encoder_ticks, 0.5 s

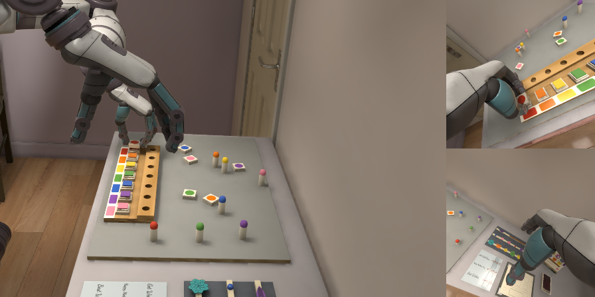R joints 42 94 14 108 90 -77 19, 616 -560 388, 0 0 -100, 100 0 0, 119, tips 21 -14 152, 30 130 154, 6 130 155. L joints 114 51 -98 137 42 -83 92, 575 96 66, -3 -3 -100, -100 -1 3, 28, tips 21 -33 154, 33 -81 155, 9 -81 155. Torso joints 385. Base. Camera 691 -1271 722, 10 89 -44, 99 -7 8
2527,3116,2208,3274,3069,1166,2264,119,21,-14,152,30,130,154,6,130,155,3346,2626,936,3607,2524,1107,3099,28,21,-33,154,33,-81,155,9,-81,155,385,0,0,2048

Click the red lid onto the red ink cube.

2526,3117,2208,3274,3069,1167,2265,119,21,-14,152,30,130,154,6,130,155,3333,2642,947,3592,2557,1154,3081,14,21,-44,151,33,-76,153,9,-75,152,385,0,0,2048
